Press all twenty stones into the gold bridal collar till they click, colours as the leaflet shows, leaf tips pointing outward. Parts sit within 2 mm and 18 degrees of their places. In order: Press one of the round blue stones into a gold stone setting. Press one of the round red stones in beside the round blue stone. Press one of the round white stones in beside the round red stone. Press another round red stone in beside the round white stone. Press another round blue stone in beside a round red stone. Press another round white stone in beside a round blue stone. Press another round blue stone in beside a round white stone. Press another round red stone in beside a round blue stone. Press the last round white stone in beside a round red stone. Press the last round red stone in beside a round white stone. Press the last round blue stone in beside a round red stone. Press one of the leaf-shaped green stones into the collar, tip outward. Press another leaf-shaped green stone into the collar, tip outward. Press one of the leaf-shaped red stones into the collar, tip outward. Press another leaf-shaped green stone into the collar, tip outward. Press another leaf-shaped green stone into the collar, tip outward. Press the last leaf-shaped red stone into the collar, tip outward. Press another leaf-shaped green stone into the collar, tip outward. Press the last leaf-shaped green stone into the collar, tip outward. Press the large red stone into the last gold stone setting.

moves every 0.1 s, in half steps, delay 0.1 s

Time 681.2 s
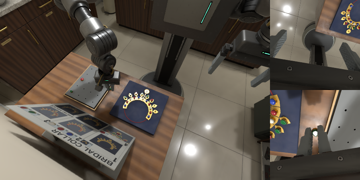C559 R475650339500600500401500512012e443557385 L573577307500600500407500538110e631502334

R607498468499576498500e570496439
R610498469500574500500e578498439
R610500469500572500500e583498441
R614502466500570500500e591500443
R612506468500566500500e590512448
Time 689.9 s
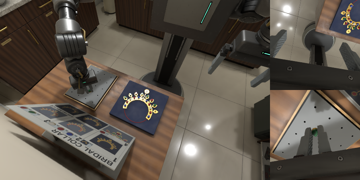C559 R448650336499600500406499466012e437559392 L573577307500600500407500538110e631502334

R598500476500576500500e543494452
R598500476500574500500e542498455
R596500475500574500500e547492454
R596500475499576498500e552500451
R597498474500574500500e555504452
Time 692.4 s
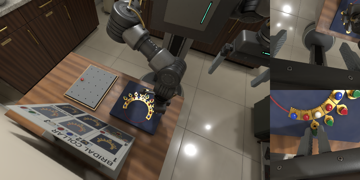C559 R532659315500600500510500599012e492566355 L573577307500600500407500538110e631502334

R498518501
R498518501
R498516501
R501518502
hold
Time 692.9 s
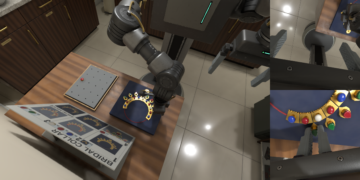C559 R532662315500600499510501599012e492569355 L573577307500600500407500538110e631502334

hold
R501506502
R501498502
R501496502
hold
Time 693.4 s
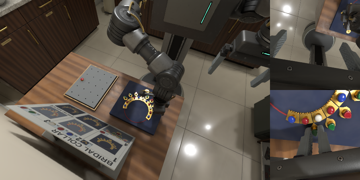C559 R532663315500600500510500599012e492569355 L573577306500600500407500538110e631502334

hold
R501496502501500502510
R501496502501500502508
hold
hold
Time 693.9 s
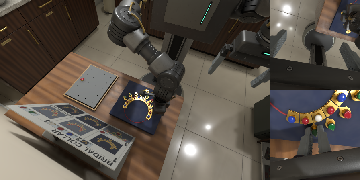C559 R532663315499600500510500599012e493569355 L573577306500600500407500538110e631502334

hold
hold
R500498500
R500490500
R497478502500500500504
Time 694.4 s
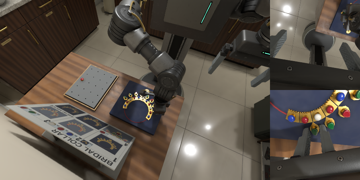C559 R532662315500600500510500599020e493569355 L573577307500600500407500538110e631502334

R480462510
R458456519500500500509
R430460532500498500500e424450526
R407474544502496499500e414446535
R394484550502496499500
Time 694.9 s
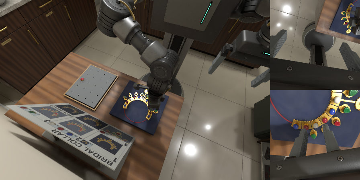C559 R522653319499600500509500600032e484562358 L574577307500600500407500538110e631502334

R395492552502496499500
R397496551500496500500
R396498549500494500500
R396500549500494500500e415488560
R395500552500494500500
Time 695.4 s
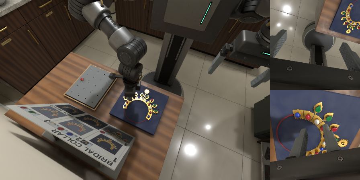C559 R496652332500600500505500600032e460556370 L573577307500600500407500538110e631502334

R395500552500494500500
R394500553
R394500550503496501500
R396500549501494502500e443492571
R396500549500494500500
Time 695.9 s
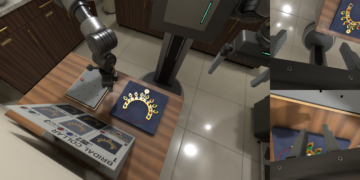C559 R470652344500600500501500600032e441555388 L573577307500600500407500538110e631502334

R397498550500494500500
R395500552
R397502550501496502500
R394506550500496500500
R398510548500494500500
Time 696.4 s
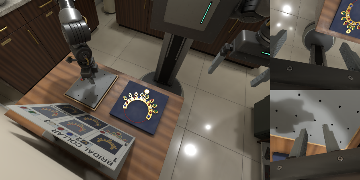C559 R444652357500600500496500600032e428555407 L573577307500600500407500538110e631502334

R409516543
R425522535
R451524524501498502500
R474522512
R492512505
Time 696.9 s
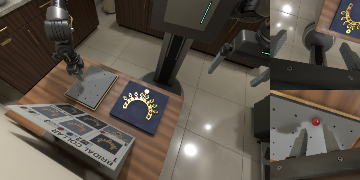C559 R425657366500600500493500600032e423559419 L573577307500600500407500538110e631502334

R497504502
R500500500
hold
hold
R502512499
R503526501e497528499
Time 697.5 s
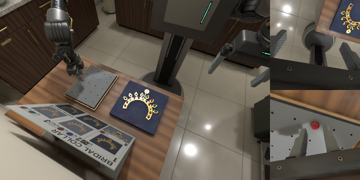C559 R425658366500600500493500600032e422560420 L573577307500600500407500538110e631502334

R501532502e495534503
R499528503e497530502
R500518500
R500510500
hold
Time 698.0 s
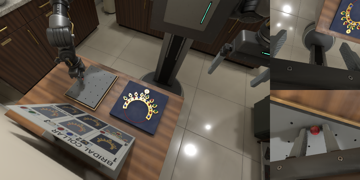C559 R425664366500600500493500600032e422566419 L573577307500600500407500538110e631502334

hold
hold
R500500500500500500468
hold
R502500499
hold
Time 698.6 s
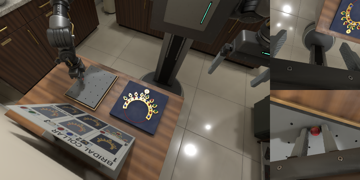C559 R425665366500600500493500600020e422566419 L573577307500600500407500538110e631502334

hold
hold
R500494500
R500484500
R507468500500498500500
R519450497500496500500
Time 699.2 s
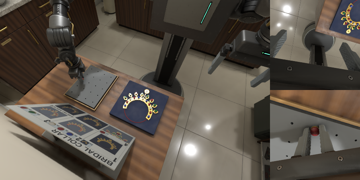C559 R425664366500600500493500600018e422565420 L573577307500600500407500538110e631502334

R542442492500492500500
R570446484500486500500
R594462481500482500500
R606474476502480499500e520478452
R607486478502478499500e525484442
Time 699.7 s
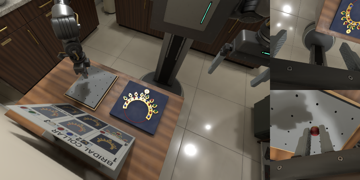C559 R438652363499600499484501599018e423559418 L573577307500600500407500538110e631502334

R608492477502476499500e527488438
R609498479499476498500e534492434
R609500479499476498500
R609500479500476500500
R608500477502476499500
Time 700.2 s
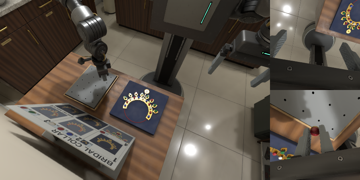C559 R465650358500600500465500594018e431556402 L573577307500600500407500538110e631502334

R610500476500474500500
R608498477499474498500
R609500479499476498500e571494425
R609502479500478500500
R608504477500478500500
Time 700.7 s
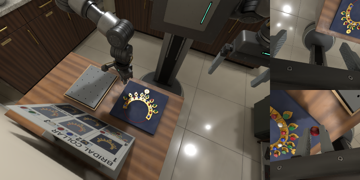C559 R492650352500600500446500584018e446556382 L573577307500600500407500538110e631502334

R608508477500480500500
R599514480500482500500
R585520482499486498500
R563522487499490498500
R536522494499494498500
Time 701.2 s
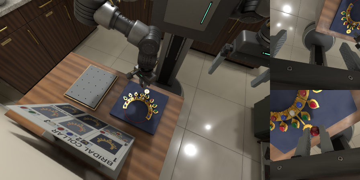C559 R517653347499600500433500574018e466558366 L574577306500600500407500538110e631502334

R515518498500496500500
R504508500
hold
hold
R500500500
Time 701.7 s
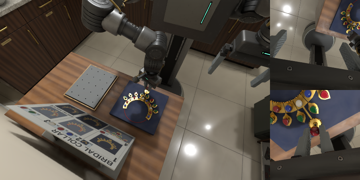C559 R522656346500600500431500572018e470561363 L573577307500600500407500538110e631502334

R500502500
R498514501
R498524501e499512498
R499528503e501516497
R500524500e501514497
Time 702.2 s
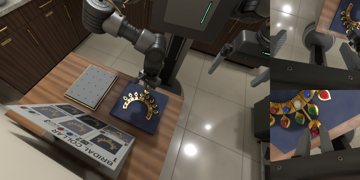C559 R522659346500600500430500572018e471563363 L573577307500600500407500538110e631502334

R500520500
R500518500
R500516500
R500520500
hold
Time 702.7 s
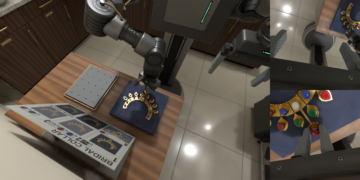C559 R522662346499600500431500572018e471566362 L574577307500600500407500538110e631502334

hold
R500508500
R500500500
R500498500
hold
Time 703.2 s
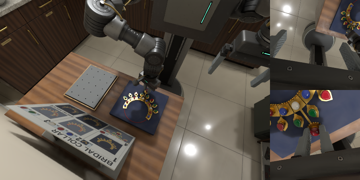C559 R522663346500600500431500572018e471566362 L573577307500600500407500538110e631502334

hold
hold
hold
R500498500500500500510
R500498500500500500508
hold
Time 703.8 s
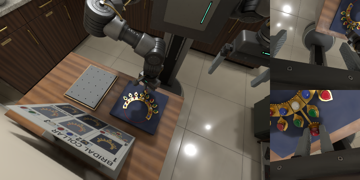C559 R522663346500600500431500572022e471566362 L573577307500600500407500538110e631502334

hold
R500494500
R500482500
R497462499500500500514
R496438498
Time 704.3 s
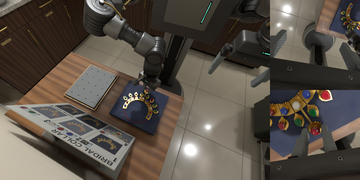C559 R522661346500600500431500572026e471565363 L573577307500600500407500538110e631502334

R491418489500500500539
R484402479e497408521
R473406460502500499539e495402527
R457420439e497422525
R443446425
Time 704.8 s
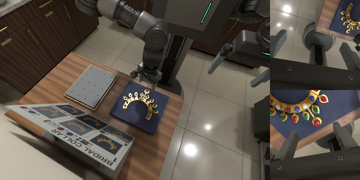C559 R519641341500600500430500572079e469547367 L573577307500600500407500538110e631502334

R435470411
R432478406
R434472409
R446456425
R463440448
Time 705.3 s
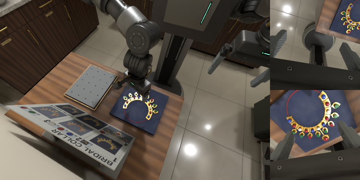C559 R503631320501600501431500572090e470541368 L573577306500600500407500538110e631502334

R479438471
R489450486
R495472496
hold
hold
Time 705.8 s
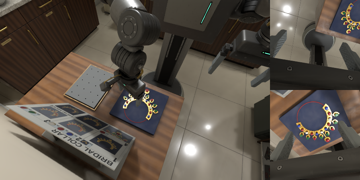C559 R498619313500600500430500572090e474535369 L573577307500600500407500538110e631502334

hold
hold
hold
hold
hold
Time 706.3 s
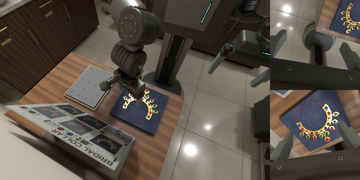C559 R498619313500600500430500572090e475535369 L573577307500600500407500538110e631502334

hold
hold
hold
hold
hold
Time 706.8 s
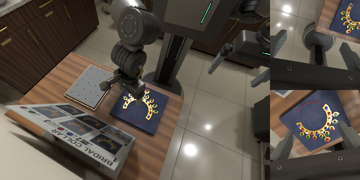C559 R498619313500600500430500572090e475535369 L573577307500600500407500538110e631502334

done
